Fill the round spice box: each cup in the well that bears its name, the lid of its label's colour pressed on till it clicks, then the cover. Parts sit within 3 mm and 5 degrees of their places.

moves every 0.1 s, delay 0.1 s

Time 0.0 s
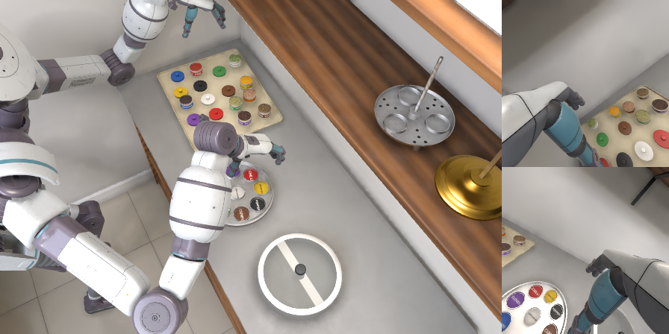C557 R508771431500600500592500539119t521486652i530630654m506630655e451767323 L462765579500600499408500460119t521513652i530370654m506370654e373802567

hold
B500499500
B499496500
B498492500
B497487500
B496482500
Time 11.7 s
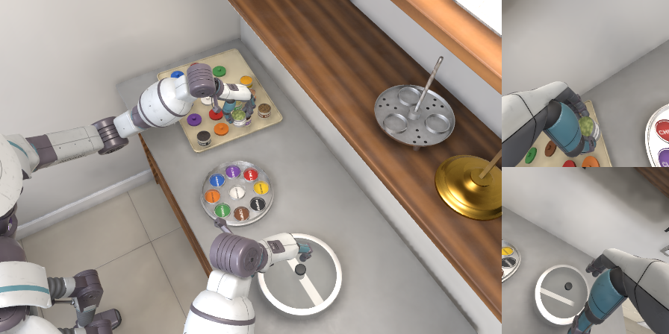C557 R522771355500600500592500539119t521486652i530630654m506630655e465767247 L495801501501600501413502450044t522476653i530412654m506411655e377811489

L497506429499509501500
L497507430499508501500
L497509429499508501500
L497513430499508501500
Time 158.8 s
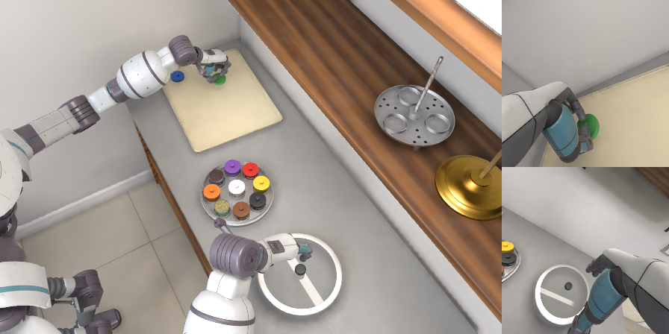C557 R522771355500600500592500539119t521486652i530630654m506630655e465767246 L472819567506600506427509432001t524459633i527430635m509445579e349802507

L503491430498507501500e493510495
L503492430499507501500
L503492429499507501500
L503492429499507500500
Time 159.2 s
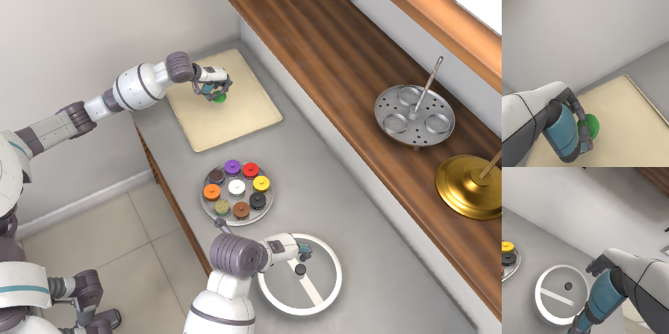C557 R522771355500600500592500539119t521486652i530630654m506630655e465767247 L474815539506600506421508439001t524459633i527430635m509445579e346807505

L503494429499508501500
L503496429499508501500
L504495429499507501500
L503496429499507500500
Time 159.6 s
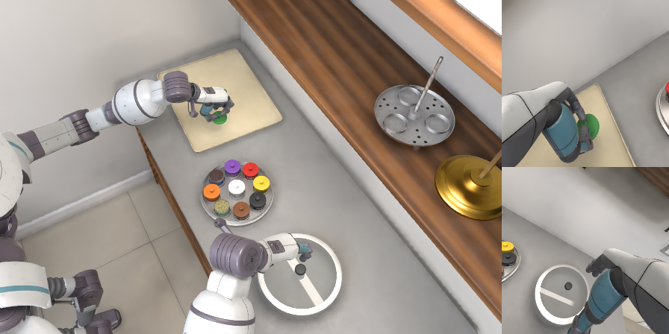C557 R522771355500600500592500539119t521486652i530630654m506630655e465767247 L476812511506600505416508447001t524459633i527430635m509445579e348812500

L503497429499507500500
L503498429499507501500e519510484
L504498429499507501500e522509483
L504499429499507501500e524510481
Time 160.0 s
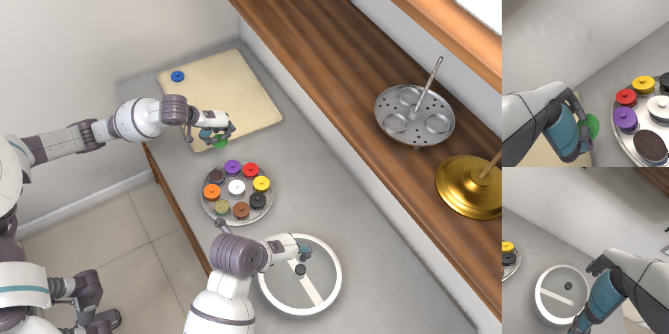C557 R522771355500600500592500539119t521486652i530630654m506630655e465767247 L478811482507600504411508455001t524459633i527430635m509445579e354817494

L503501429499507501500e524512478
L503502430499507500500
L503504430500507500500
L503507430500507500500
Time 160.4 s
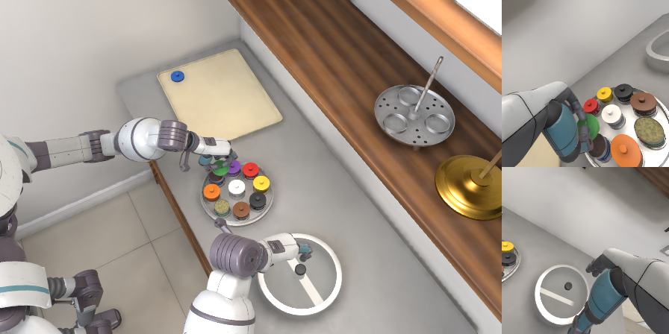C557 R522771355500600500592500539119t521486652i530630654m506630655e465766247 L480812454507600503407508464001t524459633i527430635m509445579e364821486

L503510438500507501500
L502513451499506501500
L501515469499505500500
L500515484499503500500
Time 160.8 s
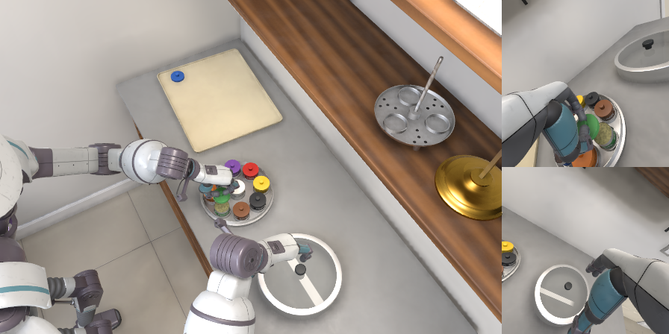C557 R522771355500600500592500539119t521486652i530630654m506630655e465766247 L481816430506600503404507472001t524459633i527430635m509445579e372826475

L500511495
L500507499e496500503
L500504500e497499504
Le498500502
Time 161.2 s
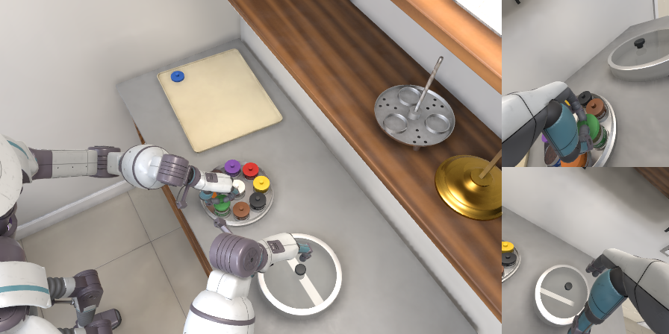C557 R522771355500600500592500539119t521486652i530630654m506630655e465766247 L481820428507600502404507474001t524459633i527430635m509445579e371828473

hold
hold
L500506500500501500500
L500512501
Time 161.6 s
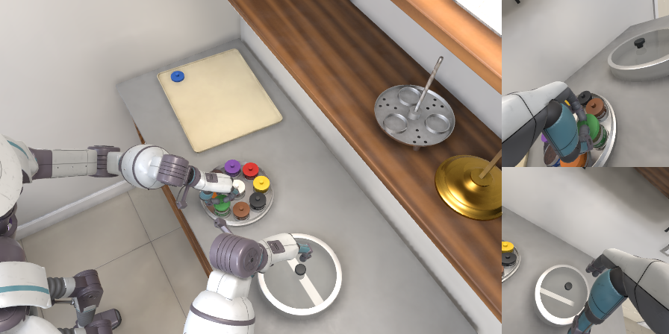C557 R522771355500600500592500539119t521486652i530630654m506630655e465766246 L481820428507600502404507474001t524459633i527430635m509445579e371828474

L500515501
L500513500
L500511500
L500509500
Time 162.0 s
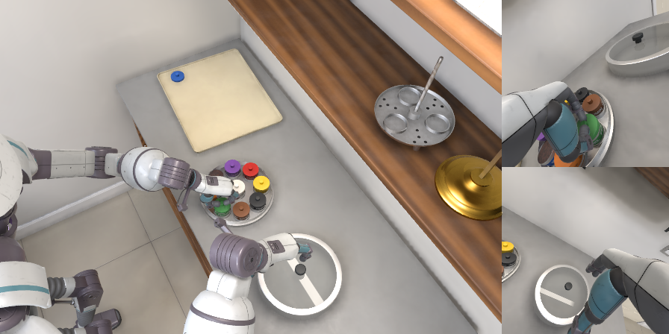C557 R522771355500600500592500539119t521486652i530630654m506630655e465766246 L481826428506600502404507475001t524459633i527430635m509445579e368830473

L500509500
L500512500
L500514501
L501516501
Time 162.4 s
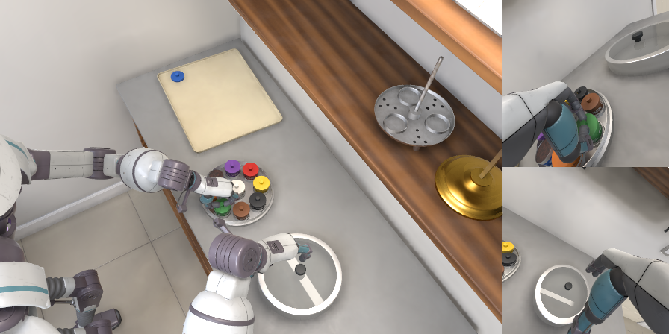C557 R522771355500600500592500539119t521486652i530630654m506630655e465766246 L481827428507600502404507475002t524459632i527429635m509445579e366830473

hold
hold
hold
L501509500t500497500i500503499
L501504500t500499500i500501500
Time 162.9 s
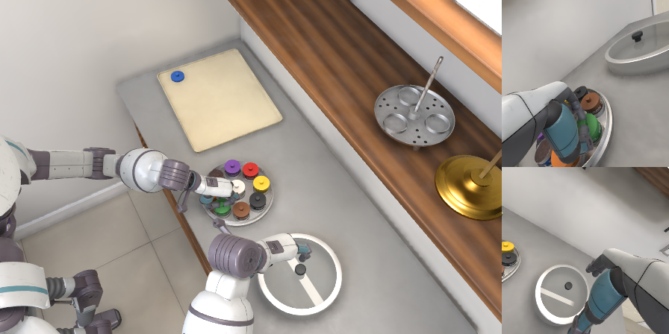C557 R521771355500600500592500539119t521486652i530630654m506630655e465767246 L481827428507600502404507475002t524459631i527429634m509445579e366831473

L501500500t500501500i500499500
L500495501t500501500
L500489501t500501500i500498500
L499483502t500501500
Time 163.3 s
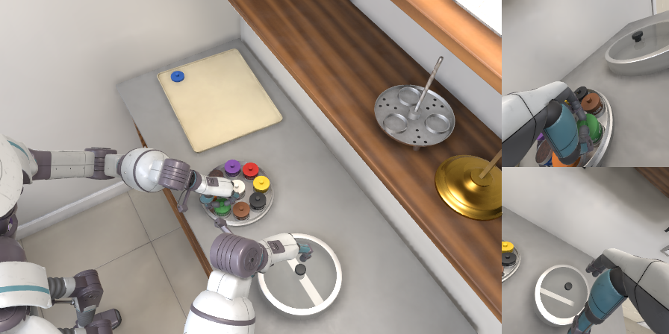C557 R522771355500600500592500539119t521486652i530630654m506630655e465767247 L481826428506600502404507475004t524461631i527428634m509445579e367830473

L497476508500498500500t500505500i499495500m500500501
L494472518500496500500t500509501i498489500m500501506e506489512
L488475538500494500500t500508502i498489501m500502509e493487522
L482482556500492500500t500504502m500501509e478488529
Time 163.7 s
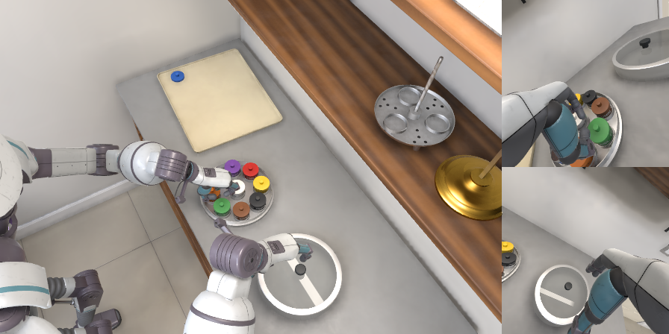C557 R522771355500600500592500539119t521486652i530630654m506630655e465766246 L480816433507600502404507471014t524467632i526420634m509446583e370828475

L479489567500491500500t500500501m500500507
L478492569500491500500i500499500m500499505
L479495568500492501500
L479497567500492501500
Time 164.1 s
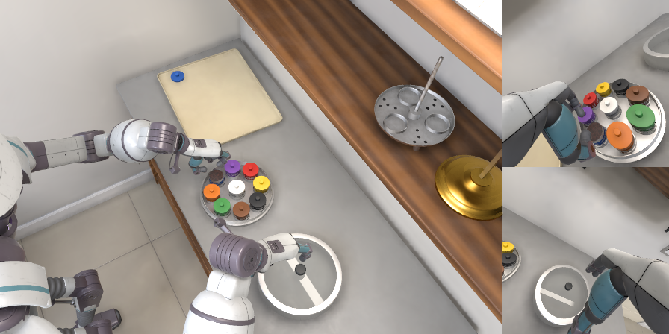C557 R522771355500600500592500539119t521486652i530630654m506630655e465767246 L471812459507600502409507460018t524469633i525415635m509446592e358823486

L479499568501491500500
L478501568501491500500e459486523
L478501568501491500500
L479501568500491500500
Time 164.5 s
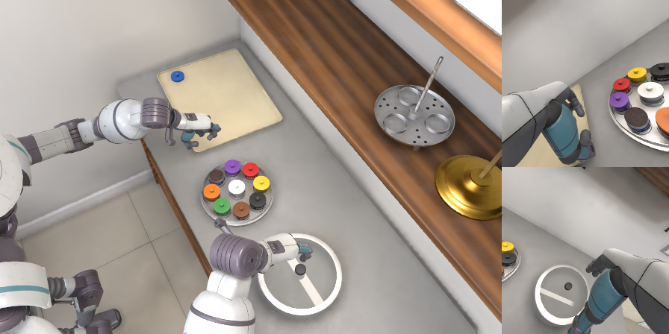C557 R522771355500600500592500539119t521486652i530630654m506630655e465767246 L461811487506600503414507450018t524469633i525415635m509446593e342819496

L479503568500492500500
L479504568501492500500
L479504568501491500500
L479505568501491500500
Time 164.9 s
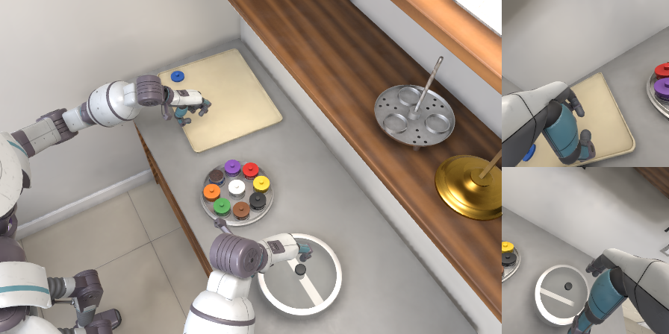C557 R522771355500600500592500539119t521486652i530630654m506630655e465767246 L452812514506600504420507440018t524469633i525415635m509446593e327813502

L478506568500491500500
L478507568501491500500
L479508567501491500500
L479509567501491500500
